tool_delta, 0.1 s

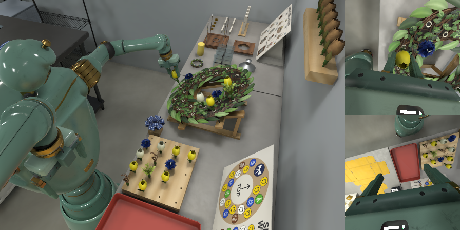R -273 538 286, 0 100 0, 35 0 94, 110. L 5 833 1049, 34 94 -12, 88 -35 -32, 34. Base. Camera 971, -1 75 67, 100 1 0

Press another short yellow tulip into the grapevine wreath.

R500500500 L501501507500500500495 B500500500
